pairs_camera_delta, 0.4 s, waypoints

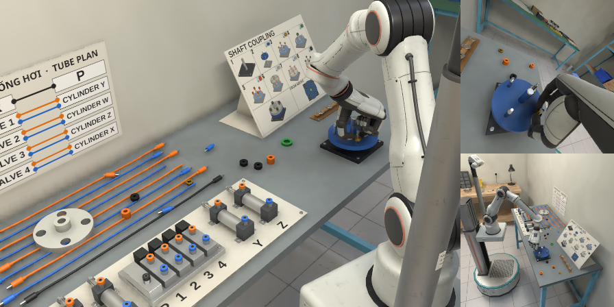R 377 -41 1502, 4 83 56, 96 -18 21, 6, tips 24 47 154, 26 83 156, 9 64 89, -15 61 79, -31 59 72. Base. Camera 880, -4 -83 -56

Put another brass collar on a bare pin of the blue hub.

position x=+1 y=+8 z=+5 grip=-6 thumb thumb_x=+1 thumb_y=+10 thumb_z=-4 index index_x=+2 index_y=-10 index_z=-5 middle middle_x=+0 middle_y=+0 middle_z=+0 ring ring_x=+0 ring_y=+1 ring_z=+0 little little_x=+1 little_y=+0 little_z=+0 | base forward=+0 left=+0 turn_left=+0.0
